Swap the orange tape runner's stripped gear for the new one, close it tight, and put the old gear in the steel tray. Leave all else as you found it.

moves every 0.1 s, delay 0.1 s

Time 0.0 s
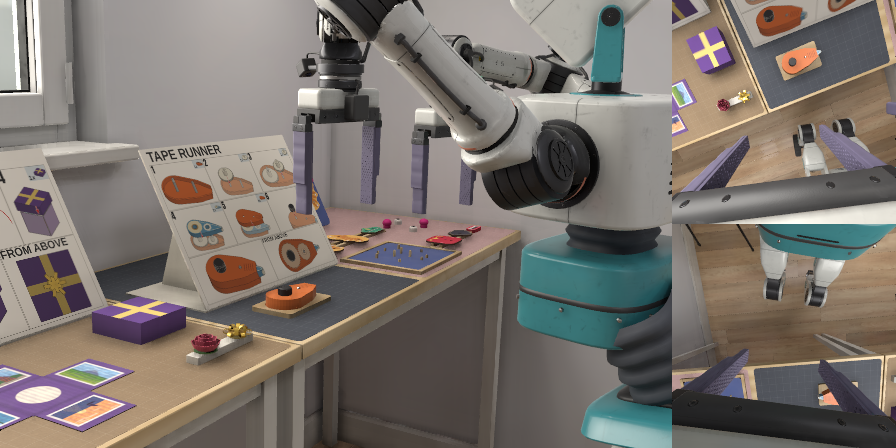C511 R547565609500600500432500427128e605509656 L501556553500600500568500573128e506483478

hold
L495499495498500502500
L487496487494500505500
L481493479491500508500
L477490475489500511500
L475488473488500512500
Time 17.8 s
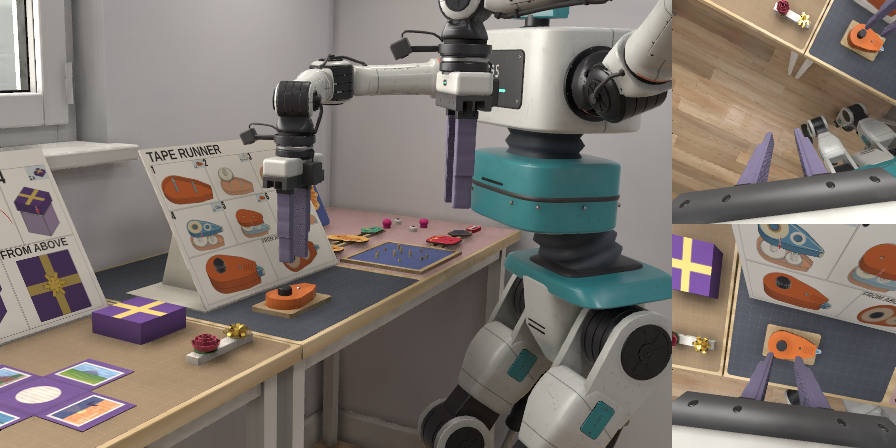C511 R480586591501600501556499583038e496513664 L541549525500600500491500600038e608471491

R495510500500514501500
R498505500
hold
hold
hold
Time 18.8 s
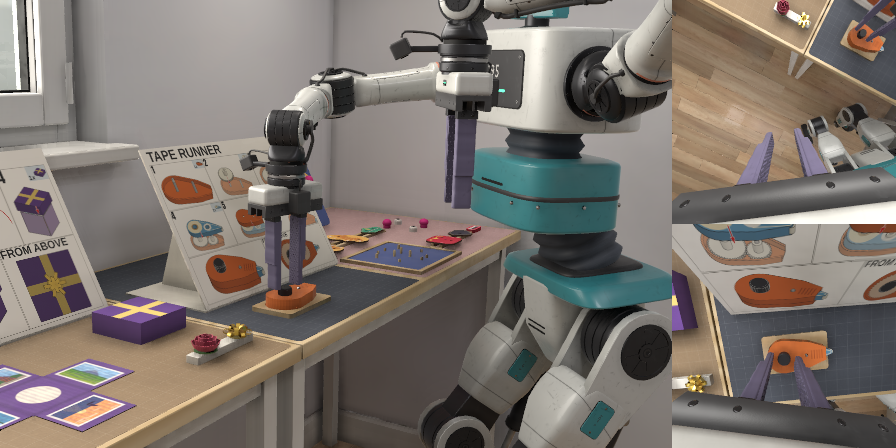C511 R478599591500600501570500572038e496519663 L541549525500600500491500600038e608471491

R500505500
hold
R500500500
R500500500499500500474
hold
R500500500500500500500
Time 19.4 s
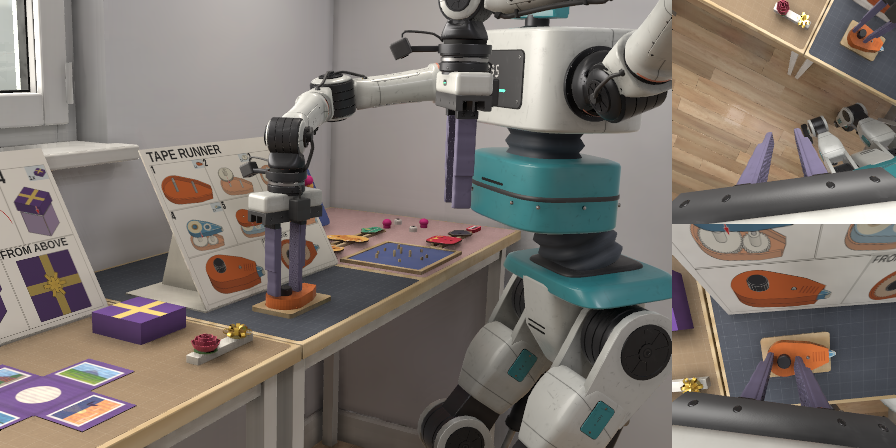C511 R478600591500600500570500572038e496519663 L541549525500600500491500600038e608471491

hold
hold
hold
hold
hold
R500500500500477500500
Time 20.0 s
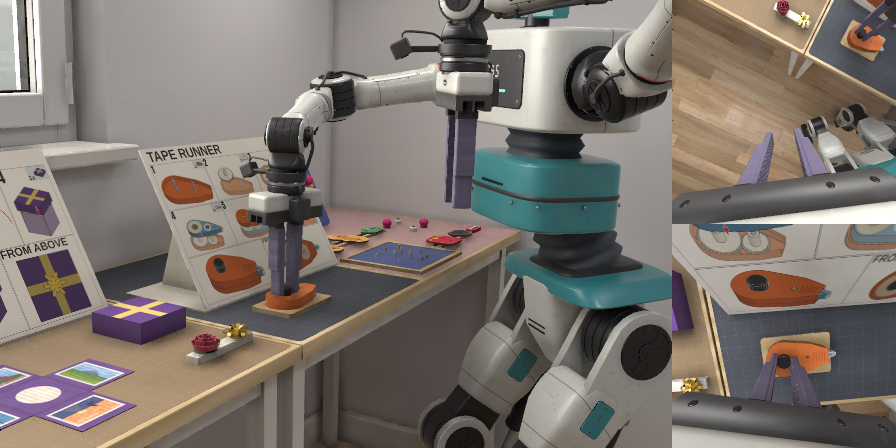C511 R479600591500600500570500572023e496519663 L541549525500600500491500600038e608471491

R500500500500453500500
R500500500500445500500
R500500500500444500500
R500500500500444500500
R500500500500444500500
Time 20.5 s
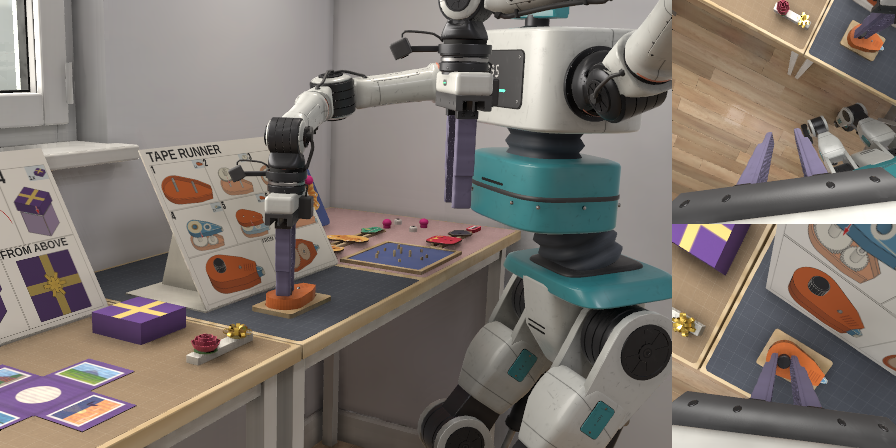C511 R479600591500600500490500600023e496519663 L541549525500600500491500600038e608471491

R500500500500444500500
R500500500500444500500
R500500500500444500500
R500500500500444500500
R500500500500445500500
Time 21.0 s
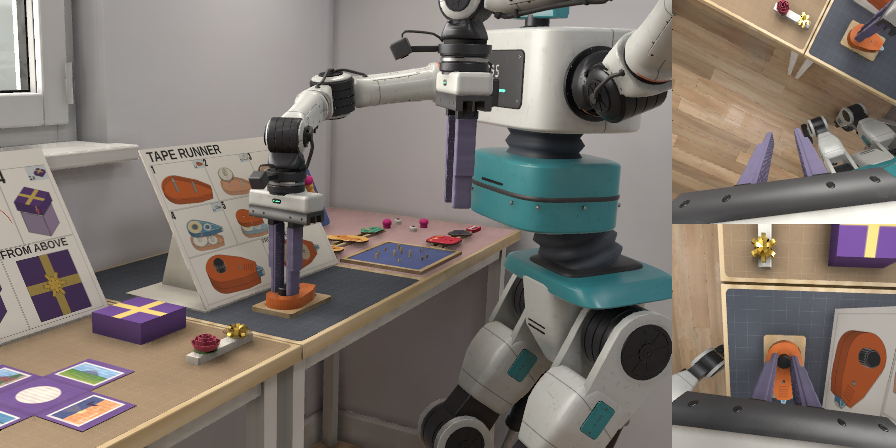C511 R479600591500600500409500541023e496518663 L541549525500600500491500600038e608471491

R500500500500445500500
R500500500500444500500
R500500500500444500500
R500500500500444501500
R500500500500444501500
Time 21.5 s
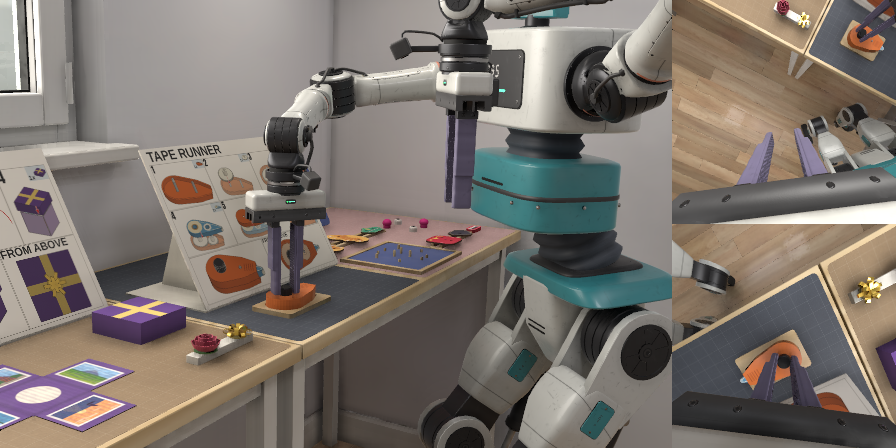C511 R479600591500600500419500441023e496517663 L541549525500600500491500600038e608471491

R499500501500444500500
R499500500500444500500
R500500500500444500500
R500500500500444500500
R500500500500444500500
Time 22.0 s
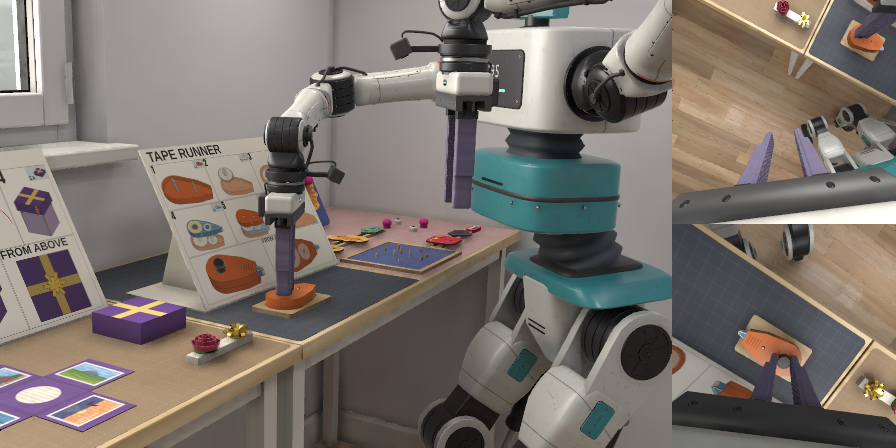C511 R479600591500600500511500401023e496517662 L541549525500600500491500600038e608471491

R500500500500444501500
R500500500500445501500
R499500500500448500510
R499500500500467500500
hold
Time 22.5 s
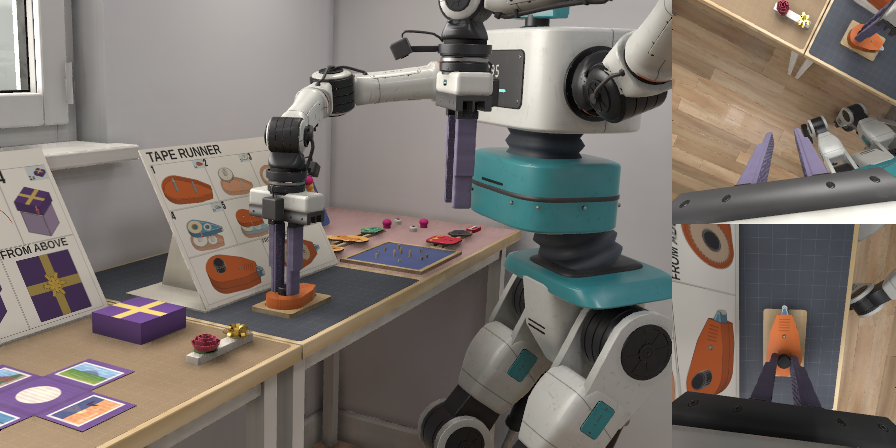C511 R479600591500600500589500454023e496517662 L541549525500600500491500600038e608471491

hold
R500500500500500500500
hold
R500500500500504500500
R500500500500525500500e500498500
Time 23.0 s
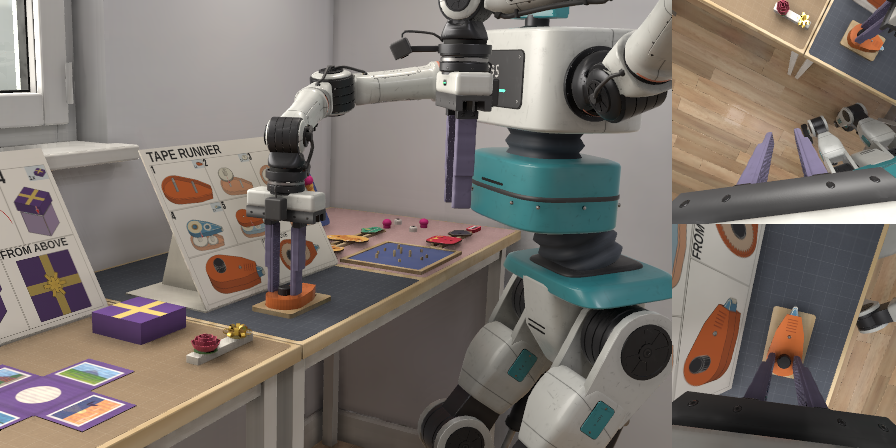C511 R478600591500600500590500457033e496517662 L541549525500600500491500600038e608471491

R500500500500547500500
R501500500500557500500
R501500500500558500500
R500500500500559500500
R500500500500559500500
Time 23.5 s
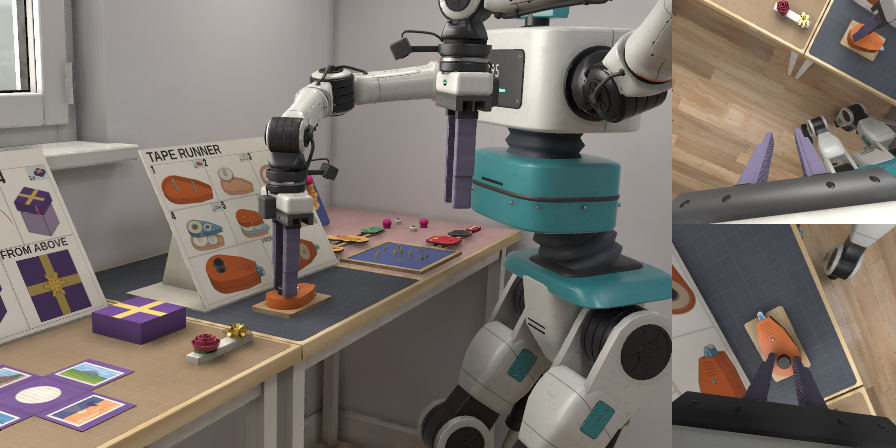C511 R479600591500600500522500403033e496517662 L541549525500600500491500600038e608471491

R500500500499559500500
R500500500499559500500
R500500500500558500500e500498500
R500500500500558500500
R500500500500559500500
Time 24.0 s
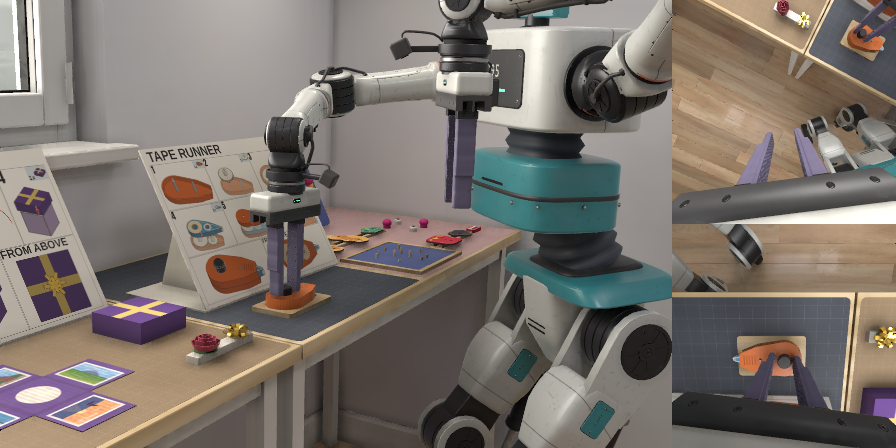C511 R479600591500600500423500436033e496517662 L541549525500600500491500600038e608471491

R500500500500559500500
R500500500500559500500
R500500500500559500500
R500500500500559500500
R500500500500558500500
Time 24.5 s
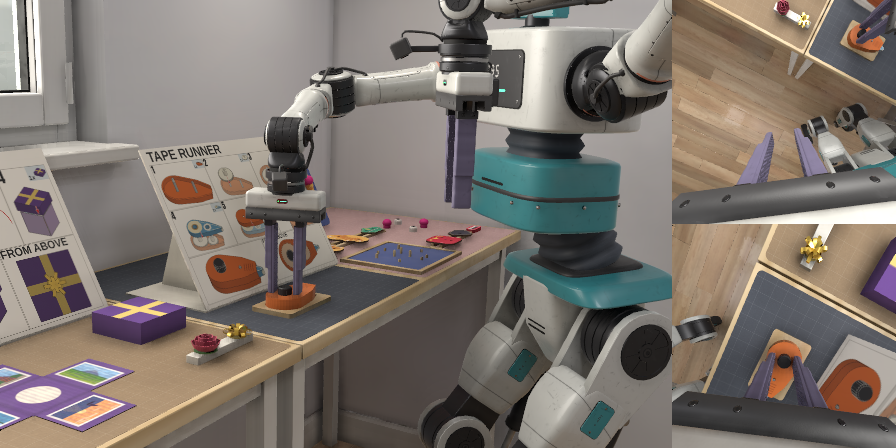C511 R479600591500600500409500541033e496518662 L541549525500600500491500600038e608471491

R500500500500558500500
R500500500500559501500
R500500500500559501500
R500500500500559500500e500499500
R500500500500559500500
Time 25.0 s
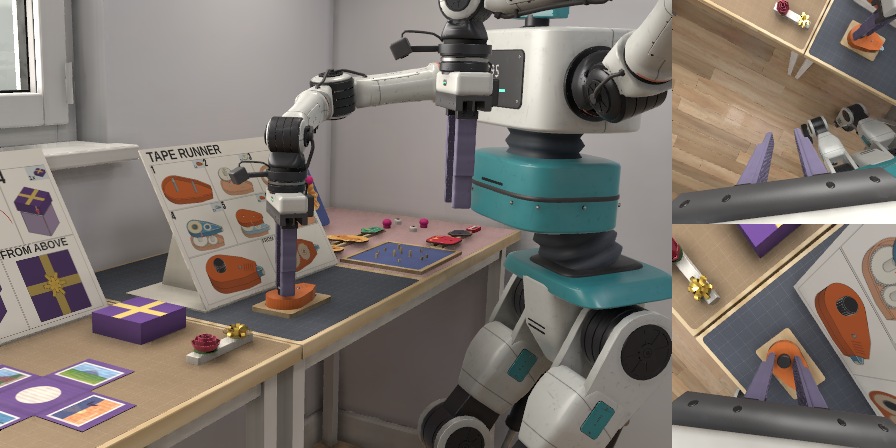C511 R479600591500600500495500600033e496518663 L541549525500600500491500600038e608471491

R500500500500558500500
R500500500500558500500
R500500500500559500500
R500500500500559500500
R500500500500555500479
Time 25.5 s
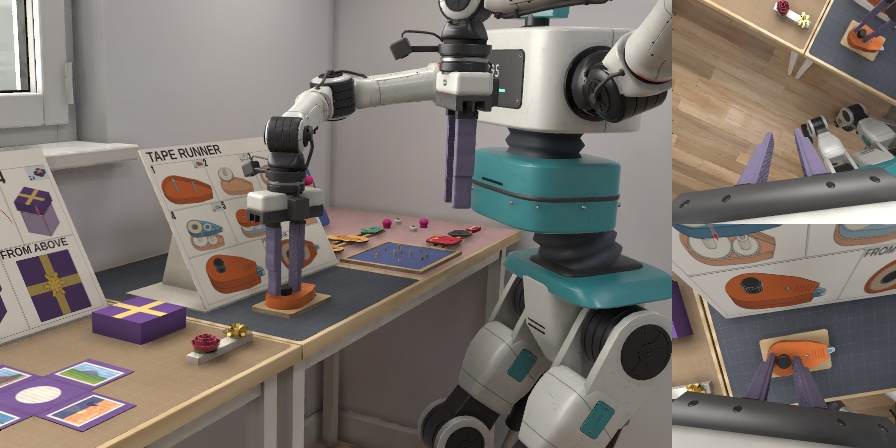C511 R479600591500600500587500549033e496519663 L541549525500600500491500600038e608471491

R500500500500534500500
R500500500500512500500
hold
hold
hold
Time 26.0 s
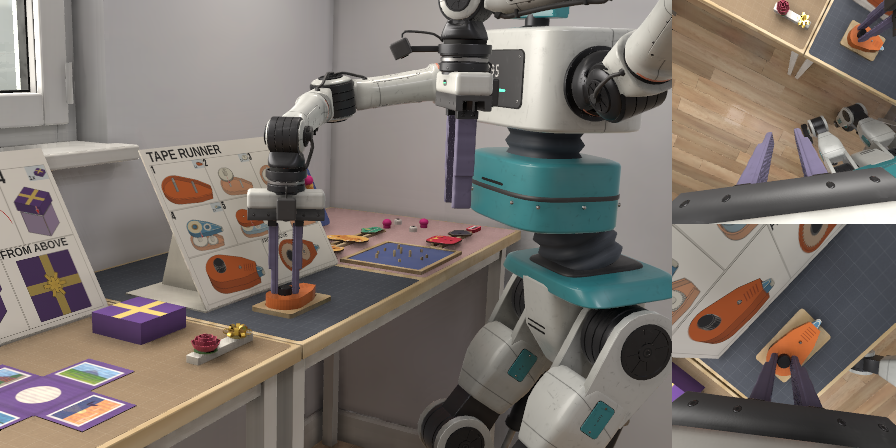C511 R479600591500600500600500509023e496520663 L541549525500600500491500600038e608471491

hold
hold
R500500500500475500500
R500500500500451500500
R500500500500442500500
R500500500500442500500
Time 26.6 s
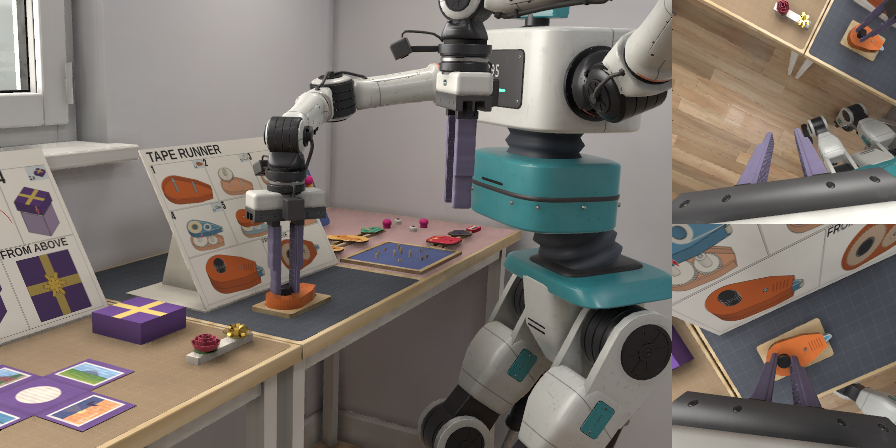C511 R479600591500600500578500562023e496519663 L541549525500600500491500600038e608471491

R500500500500441500500
R500500500500441500500
R500500500500441500500
R500500500500441500500
R500500500500441500500
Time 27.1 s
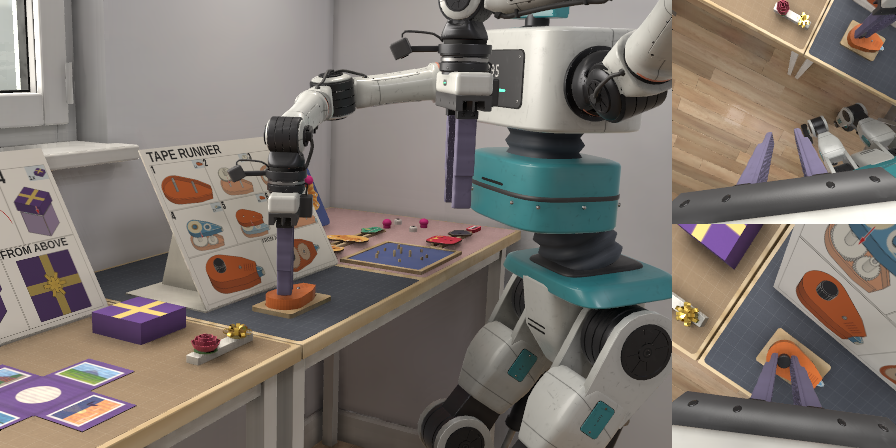C511 R479600591500600500479500598023e496519663 L541549525500600500491500600038e608471491

R500500500500442500500
R500500500500442500500
R500500500500441500500
R500500500500441500500
R500500500500441500500
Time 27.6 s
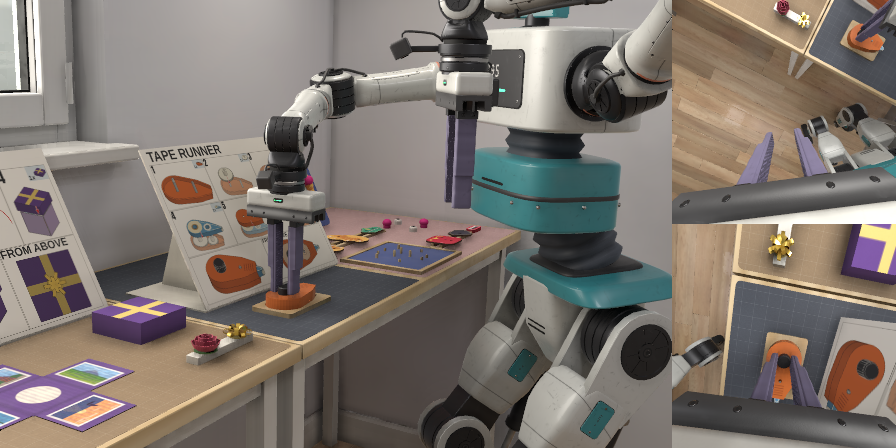C511 R479600591500600500403500526023e496518663 L541549525500600500491500600038e608471491

R500500500500441500500
R500500500500441500500
R500500500500441500500
R500500500500441500500
R500500500500441500500
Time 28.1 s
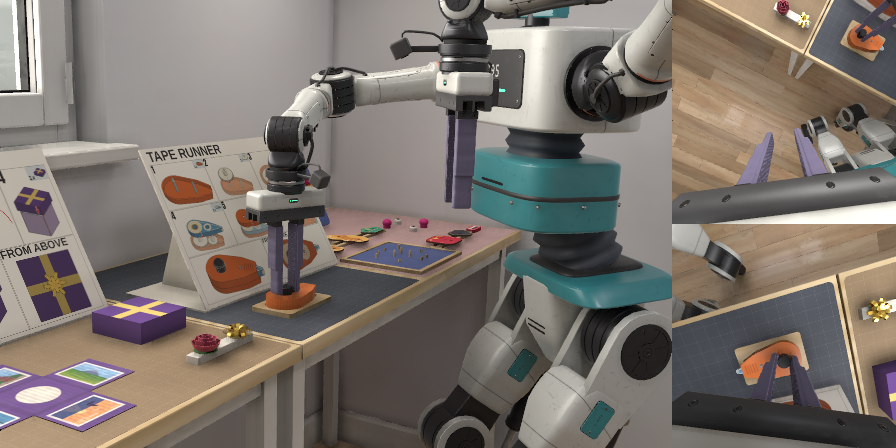C511 R479600591500600500434500425023e496517663 L541549525500600500491500600038e608471491

R500500500500441500500
R500500500500442500500
R500500500500442500500
R500500500500441500500
R500500500500441500500
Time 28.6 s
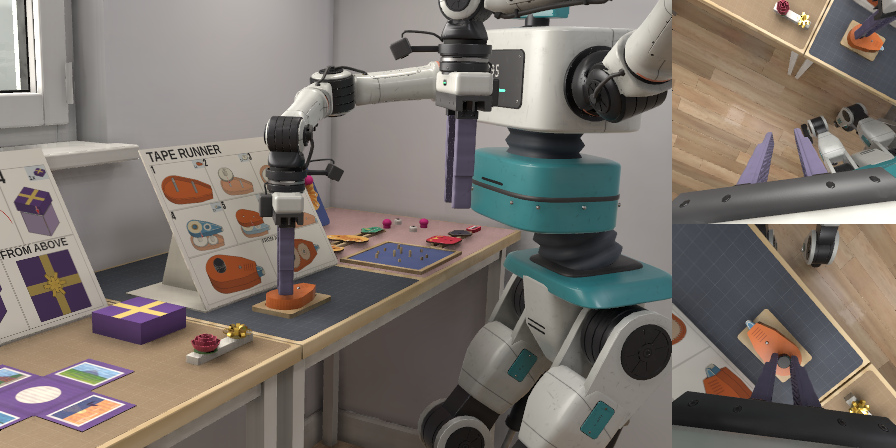C511 R479600591500600500537500407023e496517662 L541549525500600500491500600038e608471491

R500500501500441500500
R500500501500445500510
R500500500500466500500
R499500500500488500500
hold
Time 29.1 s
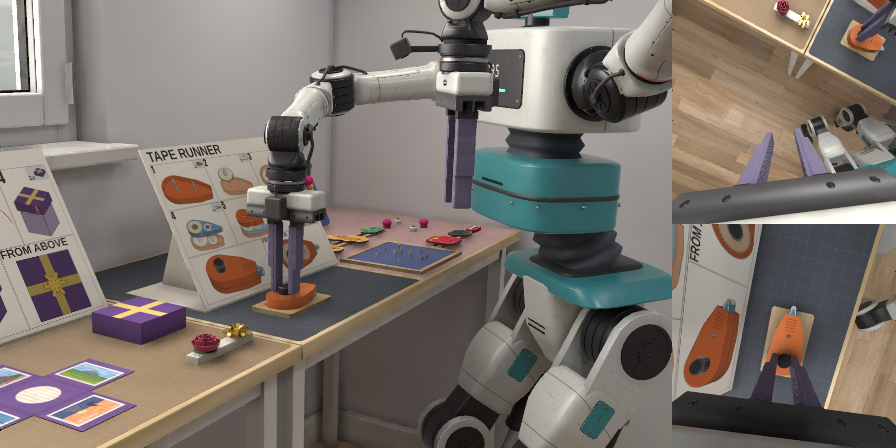C511 R479600591500600500591500458023e496517663 L541549525500600500491500600038e608471491

hold
R500500500
hold
hold
R500500500500504500500
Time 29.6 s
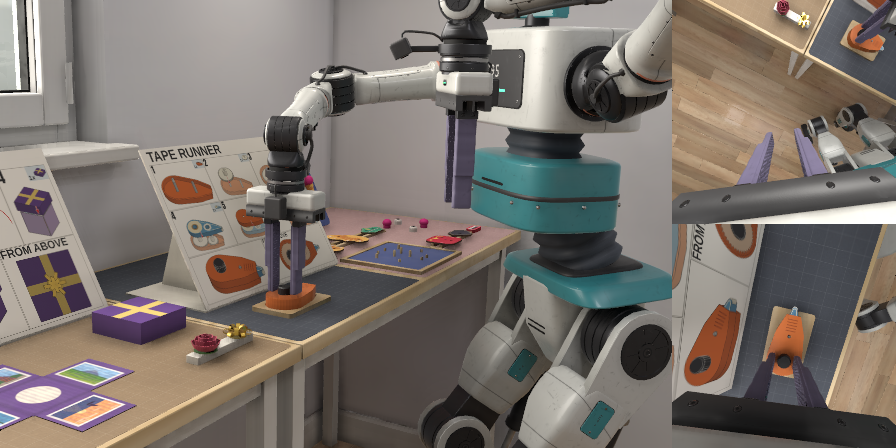C511 R479600591500600500591500457033e496517663 L541549525500600500491500600038e608471491

R500500500500524500500e500497500
R500500500500546500500
R500500500500557500500
R501501500500559500500
R500500500500559500500
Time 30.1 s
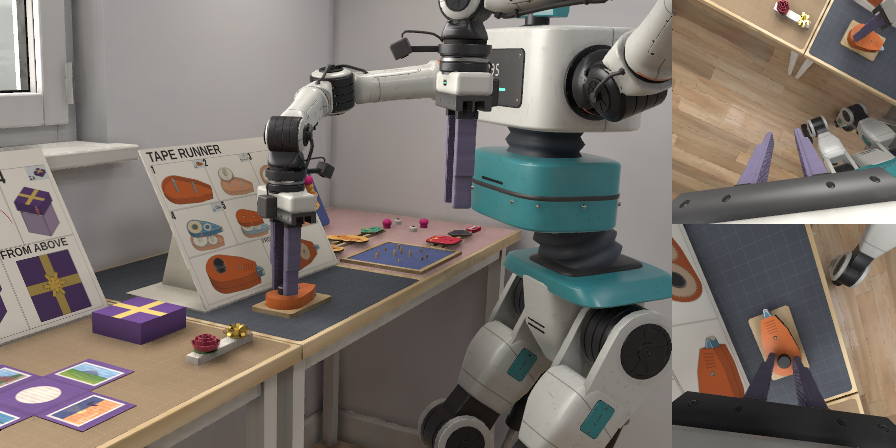C511 R479600591500600500533500405033e496516662 L541549525500600500491500600038e608470491

R500500500500559500500
R500500500500559500500
R500500500500558500500
R500500500500558500500
R500500500500559500500
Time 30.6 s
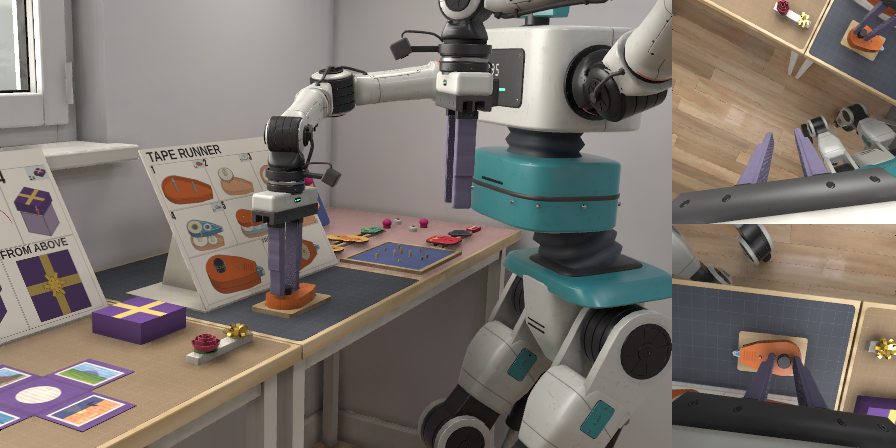C511 R479600591500600500430500428033e496517662 L541549525500600500491500600038e608470491

R500500500500559500500e500498501
R500500500500559500500
R500500500500559500500
R500500500500559501500
R500500500500558501500
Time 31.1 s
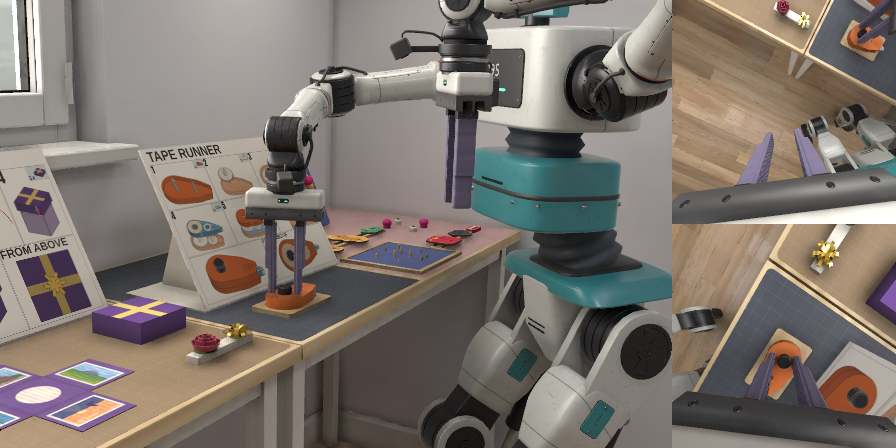C511 R478600591500600500405500531033e496517662 L541549525500600500491500600038e608470491

R500500500500558500500
R500500500499559500500
R500500500500559500500
R500500500500559500500
R500500500500559500500
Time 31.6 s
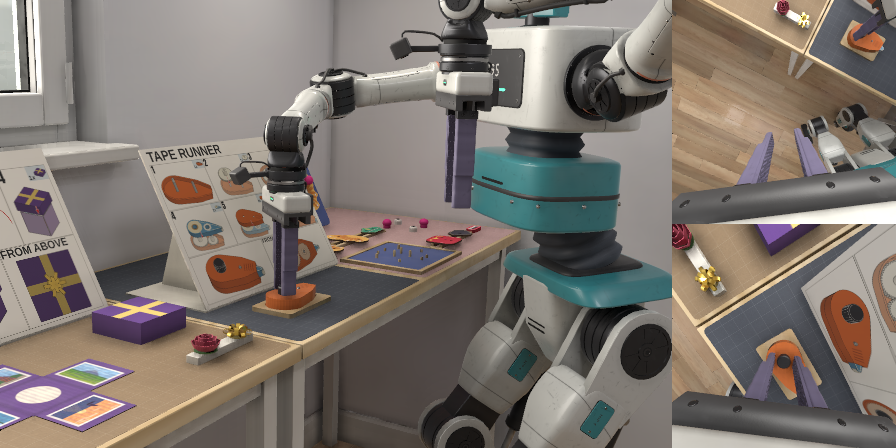C511 R479600591500600500485500599033e496518663 L541549525500600500491500600038e608470491

R500500500500558500500
R500500500500558500500e500499501
R500500500500559500500
R500500500500559500500
R500500500500559500500
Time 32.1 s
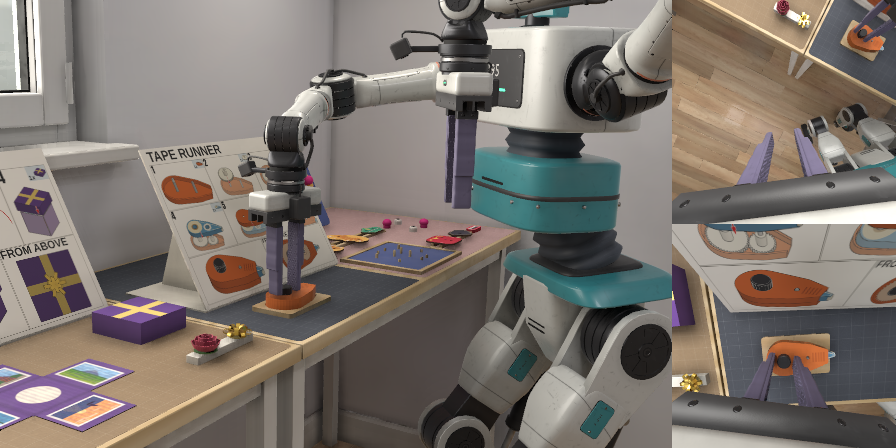C511 R479600591500600500581500558033e496519663 L541549525500600500491500600038e608471491

R500500500500555500479
R500500500500534500500
R500500500500512500500
hold
hold
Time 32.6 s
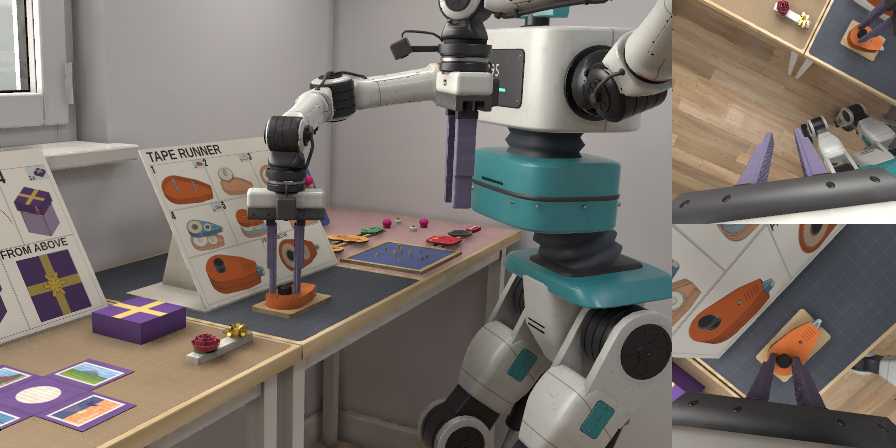C511 R479600591500600500600500509023e496520663 L541549525500600500491500600038e608471491

hold
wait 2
R500500500501475500500
R500500500501451500500
R500500500500442500500
R500500500500441500500
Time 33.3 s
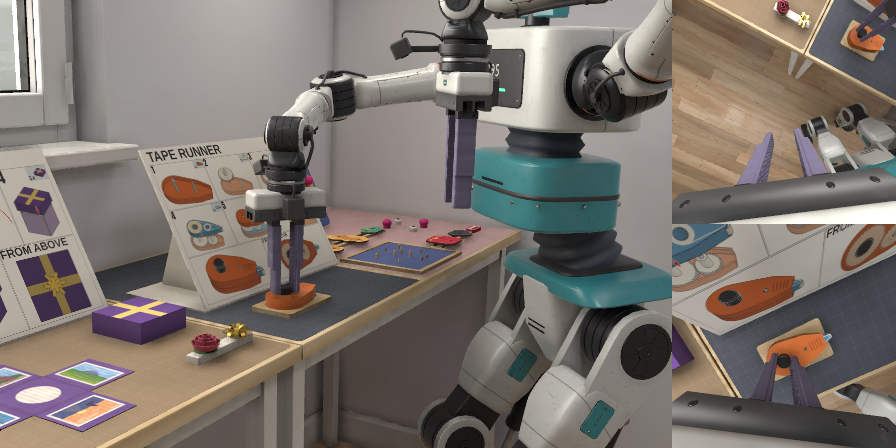C511 R479600591500600500578500562023e496519663 L541549525500600500491500600038e608471491

R500500500500441500500
R500500500500442500500
R500500500500442500500
R500500500500441500500
R500500500500441500500
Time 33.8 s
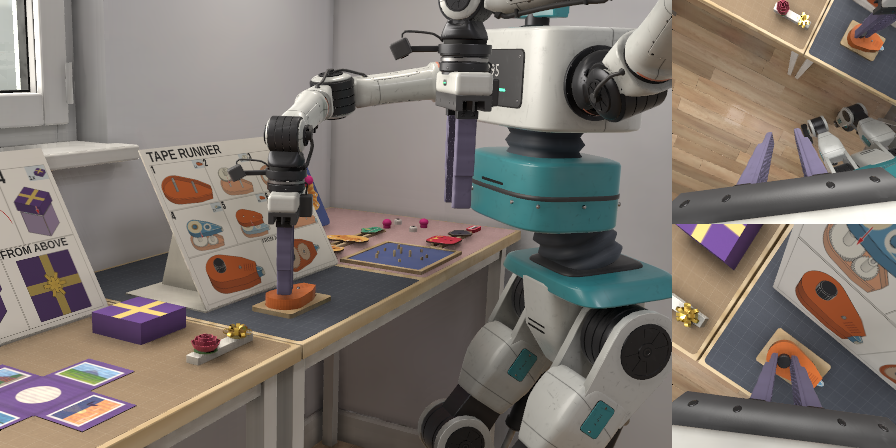C511 R479600591500600500480500598023e496518663 L541549525500600500491500600038e608471491

R500500500500441500500
R500500500500441500500
R500500500500441500500
R500500500500441500500
R500500500500441500500
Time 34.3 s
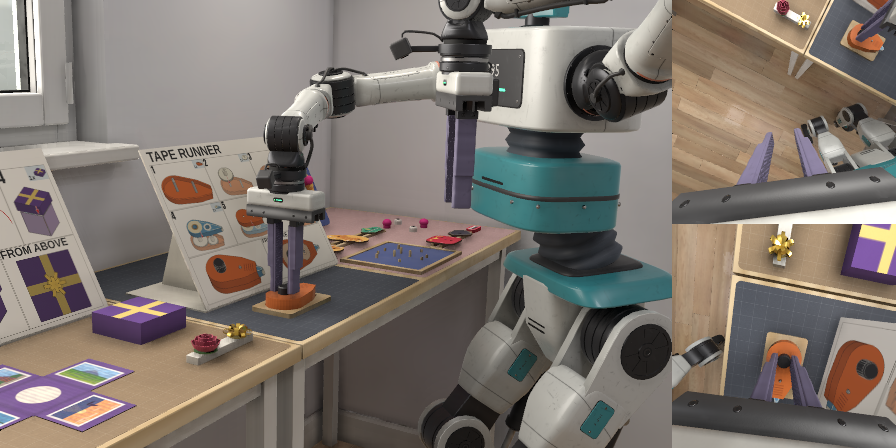C511 R479599591500600500403500525023e496518663 L541549525500600500491500600038e608471491

R500500500500441500500
R500500500500441500500
R500500500500441500500
R500500500500442500500
R500500500500442500500
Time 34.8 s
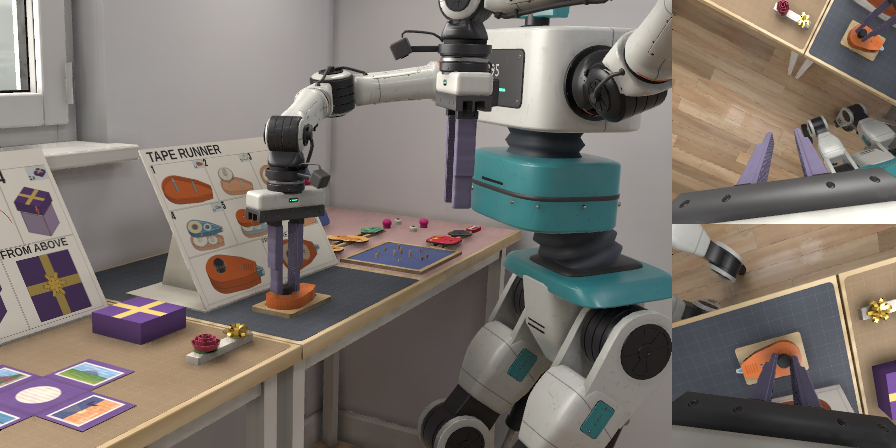C511 R479599591500600500434500425023e496517662 L541549525500600500491500600038e608471491

R500500500500441500500
R500500500500441500500
R500500500500441500500
R500500500500441500500
R500500501500441500500
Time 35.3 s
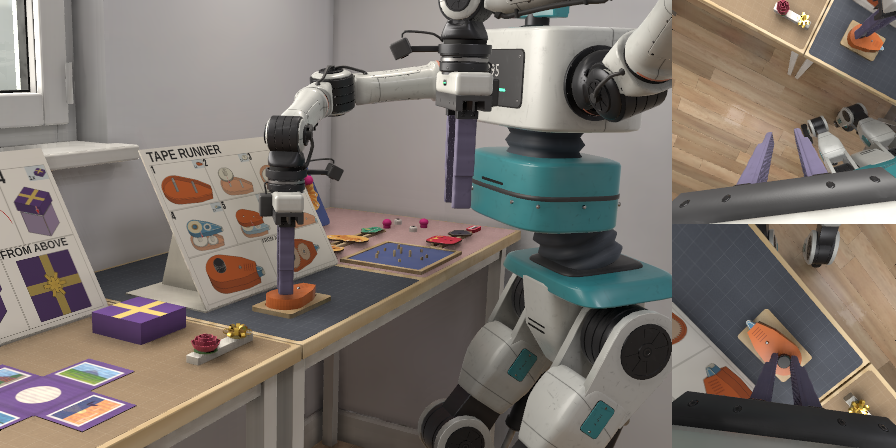C511 R479599591500600500538500407023e496517662 L541549525500600500491500600038e608471491

R500500501500441500500
R500500500500445500510
R500500500500466500509
R500500500500488500500
hold
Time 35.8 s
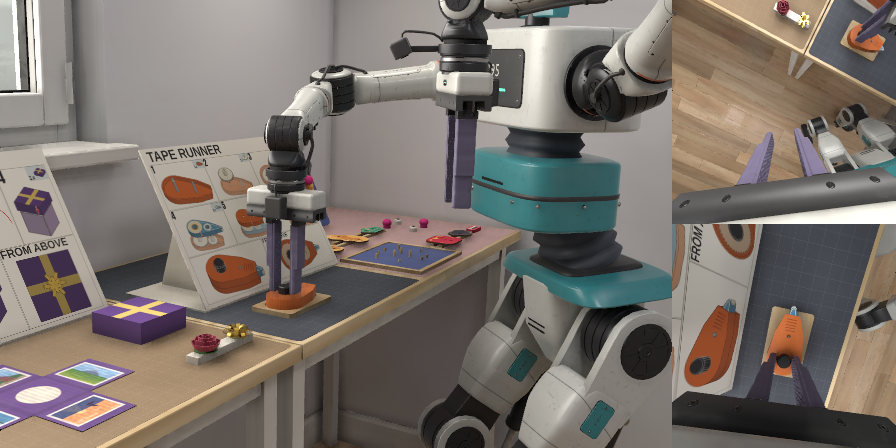C511 R479599591500600500591500458033e496516663 L541549525500600500491500600038e608471491

R500500500500504500500
R500500500500525500500
R500500500500547500500e500498500
R500500500500557500500
R500500500500559500500
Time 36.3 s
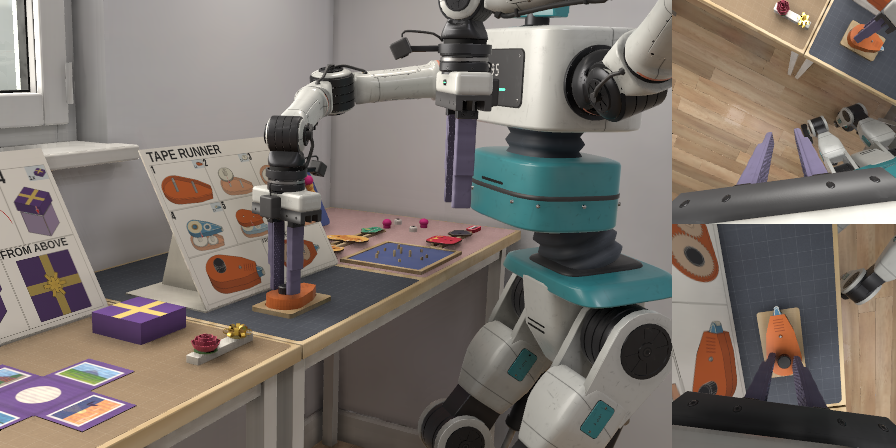C511 R479599591500600500553500415032e496516663 L541549525500600500491500600038e608470491

R500500500500559500500
R500500500500559500500
R500500500500558500500
R500500500500558500500
R500500500500559500500
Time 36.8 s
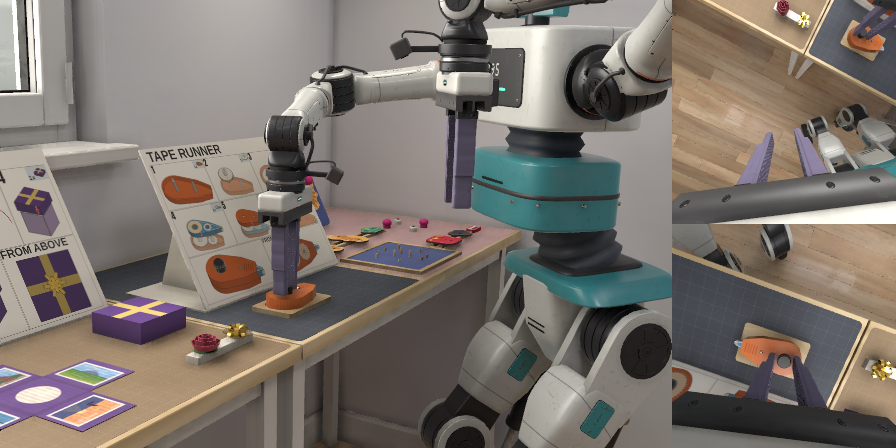C511 R479599591500600500448500415032e496517662 L541549525500600500491500600038e608470491

R500500500500559500500
R500500500500559500500e500498501
R500500500500559500500
R500500500500559500500
R500500500500558501500
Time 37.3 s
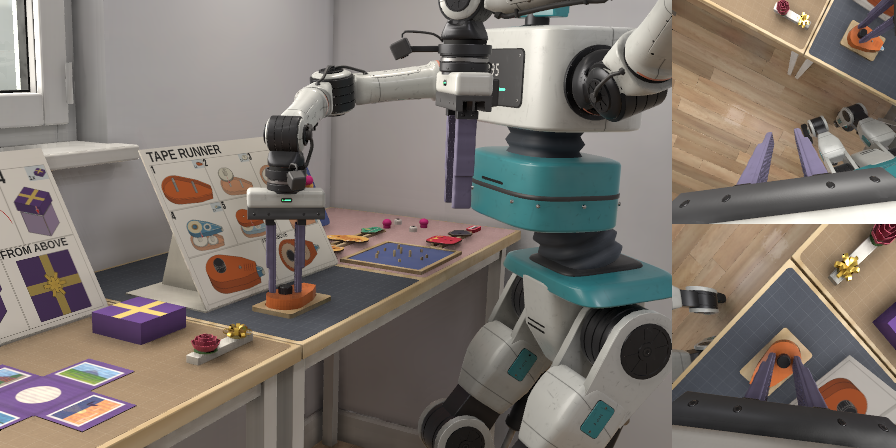C511 R479599591500600500400500509032e496517662 L541549525500600500491500600038e608470491

R500500500500558501500
R500500500499559500500
R500500500499559500500
R500500500500559500500
R500500500500559500500
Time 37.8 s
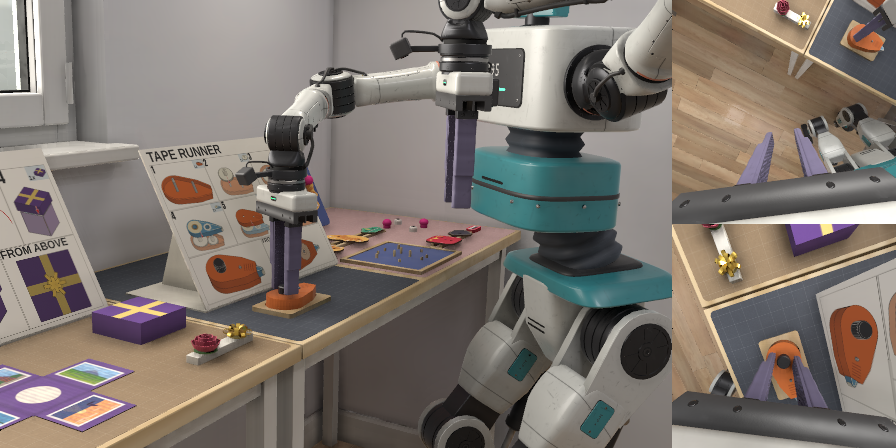C511 R479599591500600500463500593032e496518663 L541549525500600500491500600038e608470491

R500500500500559500500
R500500500500558500500e500499500
R500500500500558500500
R500500500500559500500
R500501500500559500500
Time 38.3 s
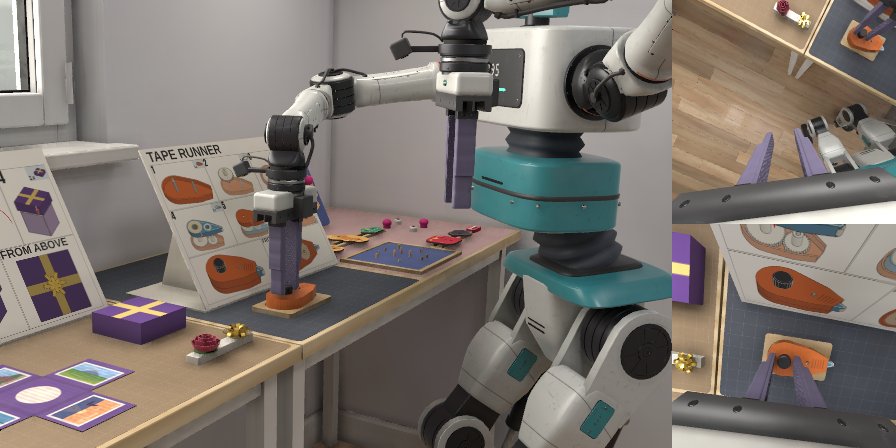C511 R479599591500600500567500575032e496518663 L541549525500600500491500600038e608470491

R500500500500559500500
R500500500500555500479
R500500500500534500500
R500500500500512500500
hold
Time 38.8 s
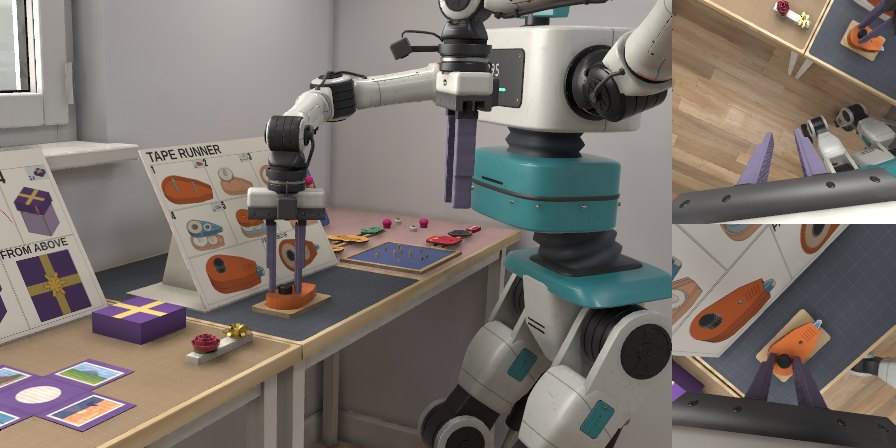C511 R479599591500600500600500509031e496519663 L541549525500600500491500600038e608470491

hold
hold
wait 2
R500500500500475500500
R500500500500451500500
R500500500500442500500
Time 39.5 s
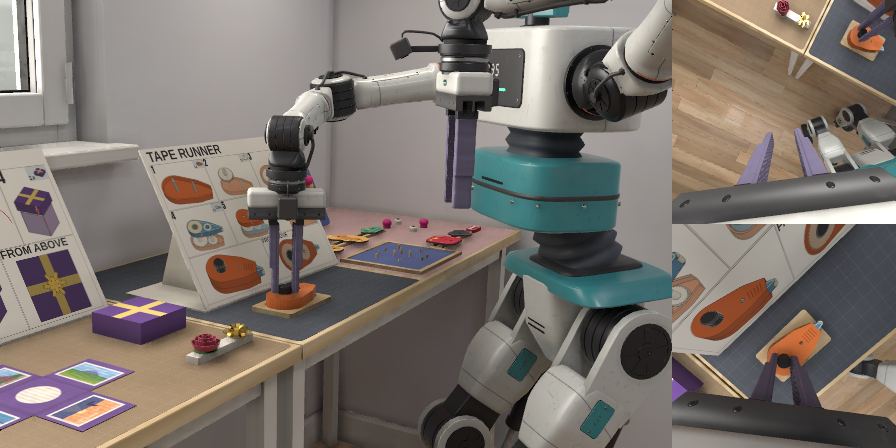C511 R479599591500600500594500534023e496519663 L541549525500600500491500600038e608470491

R500500500500442500500
R500500500500441500500
R500500500500441500500
R500500500501441500500
R500500500501441500500
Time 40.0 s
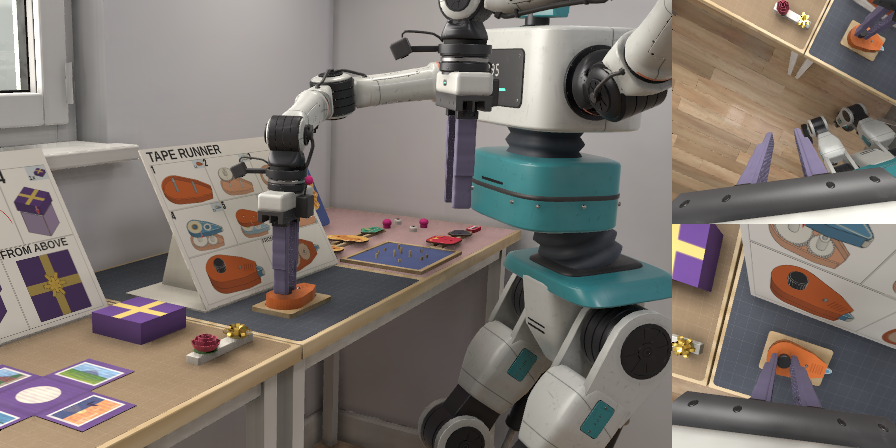C511 R479599591500600500512500599023e496518663 L541549525500600500491500600038e608470491

R500500500500441500500
R500500500500441500500
R500500500500441500500
R500500500500442500500
R499500500500442500500
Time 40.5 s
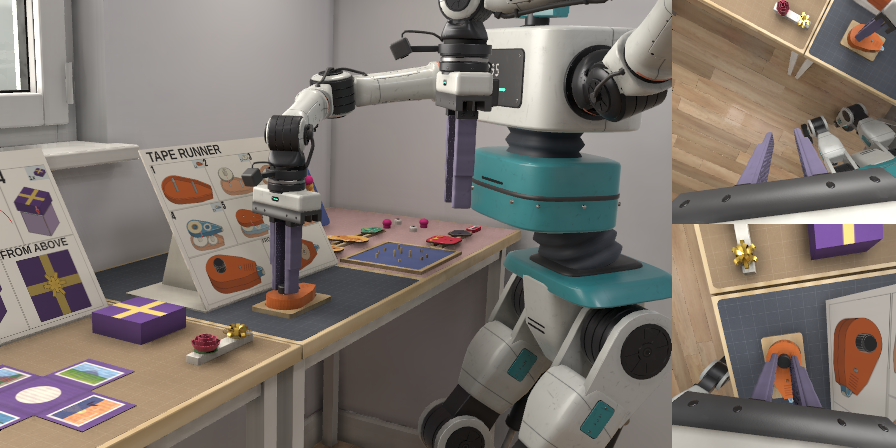C511 R479599591500600500417500555023e496518663 L541549525500600500491500600038e608470491

R499500500500441500500
R500500500500441500500
R500500500500441500500
R500500500500441500500
R500500500500441500500
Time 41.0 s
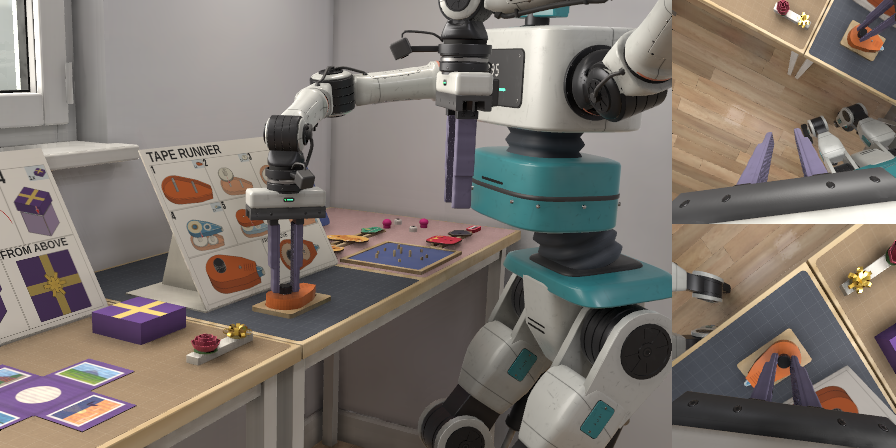C511 R479599591500600500413500450023e496517662 L541549525500600500491500600038e608470491

R500500500500441501500
R500500500500441501500
R500500500500441500500
R500500500500442500500
R500500500500442500500
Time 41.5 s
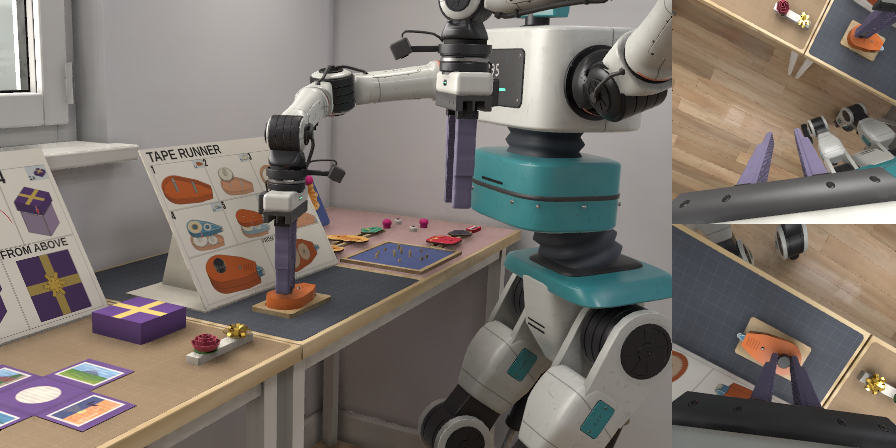C511 R479599591500600500505500400023e496516662 L541549525500600500491500600038e608470491

R500500500500441500500
R500500500500441500500
R500500500500445500510
R500500501500466500509
R500500501500488500500
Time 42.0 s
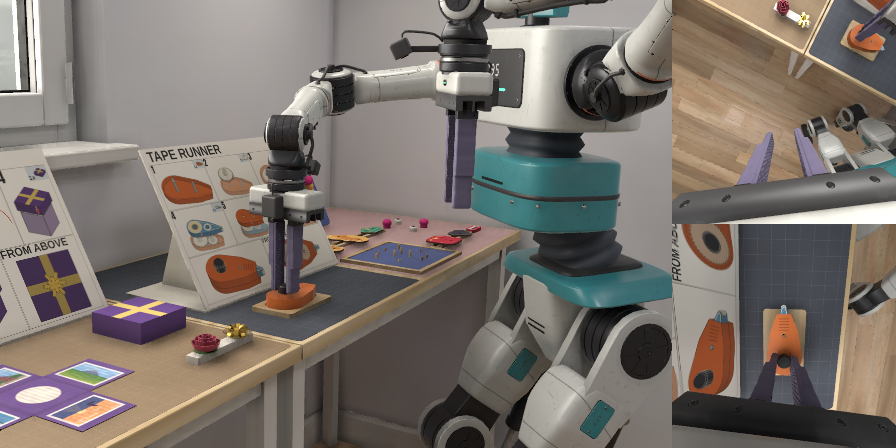C511 R479599591500600500589500454023e496516663 L541549525500600500491500600038e608470491

hold
R500500499500504500500
R500500499500525500500
R500500500500547500500
R500500500500557500500e500498500
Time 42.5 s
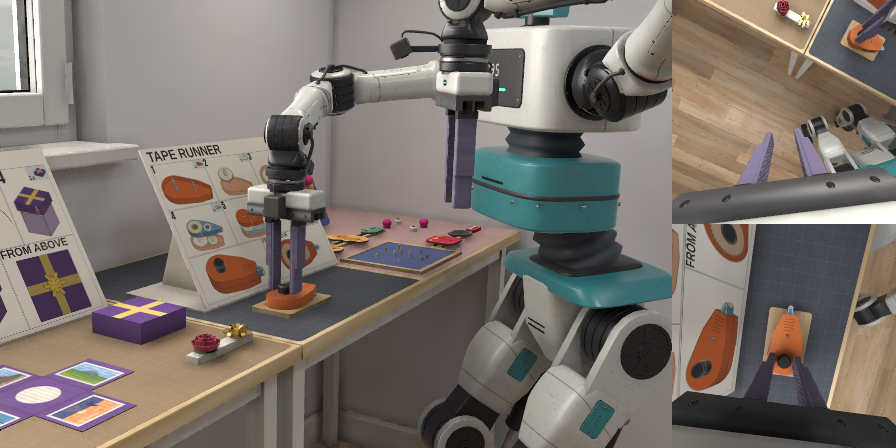C511 R479599591500600500577500436032e496516663 L541549525500600500491500600038e608470491

R500500500500558500500
R500500500500558500500
R500500500500559500500
R500500500500559500500
R500500500500559500500
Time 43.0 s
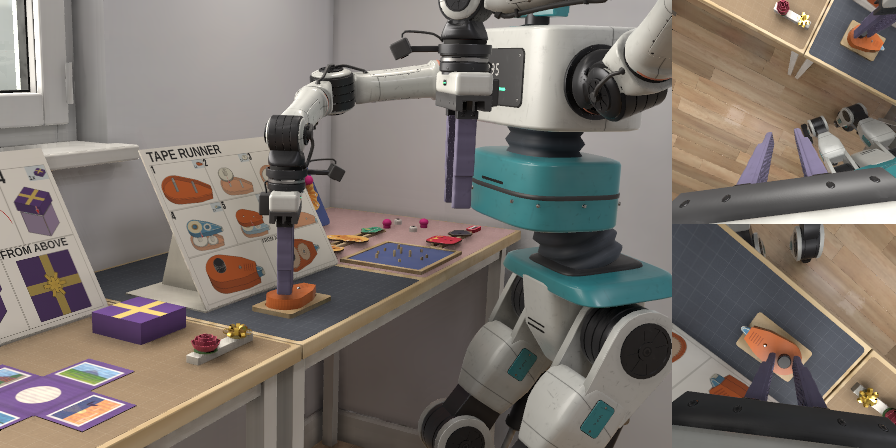C511 R479599591500600500478500402032e496516662 L541549525500600500491500600038e608470491

R500500500500559500500
R500500500500559500500
R500500500500558500500
R500500500500558500500e500498502
R500500500500559500500
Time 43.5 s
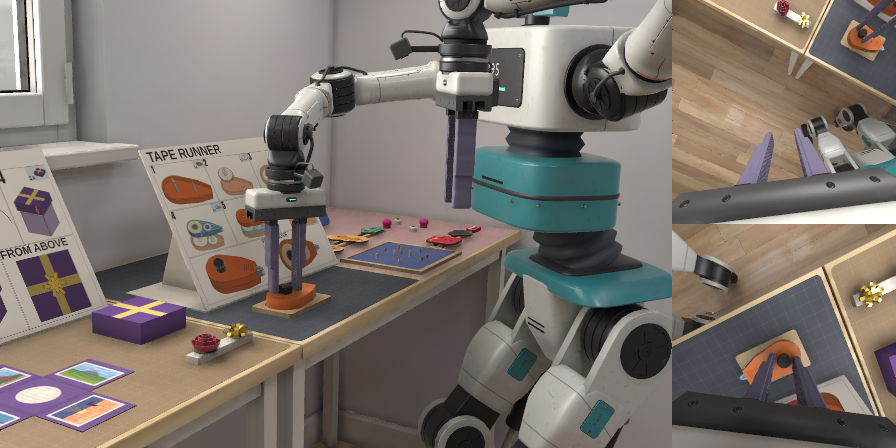C511 R479599591500600500403500476032e496517662 L541549525500600500491500600038e608470491

R500500500500559501500
R500500500500559501500
R500500500500559500500
R500500500499559500500
R500500500500558500500
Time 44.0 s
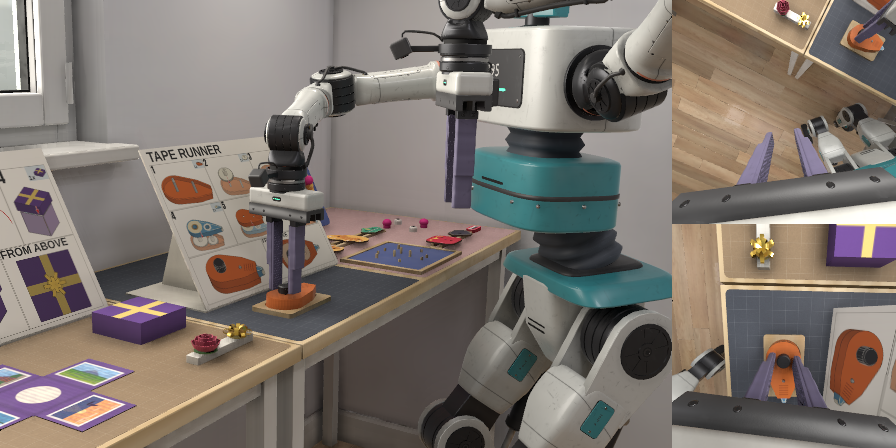C511 R479599591500600500435500576032e496517663 L541549525500600500491500600038e608470491

R500500500500558500500
R500500500500559500500
R500501500500559500500
R500500500500559500500
R500500500500559500500e500499501
